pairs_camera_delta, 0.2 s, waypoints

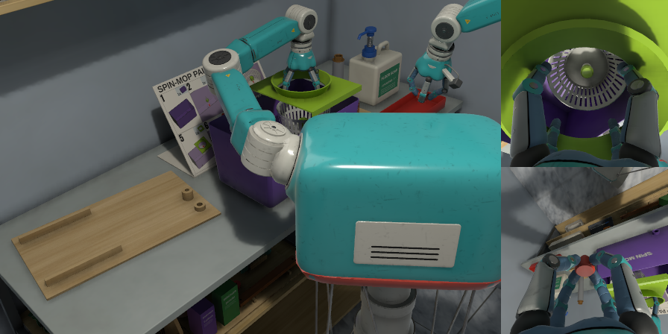R 444 -187 1413, -4 65 76, -90 -35 25, 21, tips 0 -17 122, 18 0 122, 0 17 122, -17 0 122. L 149 -226 1624, 5 83 55, 75 -40 52, 120, tips 0 66 124, 67 0 124, 0 -68 124, -67 0 124. Base. Camera 961, -5 -83 -55

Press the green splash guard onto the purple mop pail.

R: position x=+0 y=+0 z=-1 grip=-15 thumb thumb_x=+2 thumb_y=+27 thumb_z=-19 index index_x=-40 index_y=-5 index_z=-35 middle middle_x=+10 middle_y=-34 middle_z=-26 ring ring_x=+29 ring_y=-7 ring_z=-20 | L: position x=+8 y=+2 z=+6 rotation rx=+0.3 ry=+0.1 rz=-0.2 grip=+6 thumb thumb_x=+0 thumb_y=+10 thumb_z=-4 index index_x=+29 index_y=+0 index_z=-17 middle middle_x=+0 middle_y=-21 middle_z=-11 ring ring_x=-21 ring_y=+0 ring_z=-11 | base forward=+0 left=+0 turn_left=+0.0
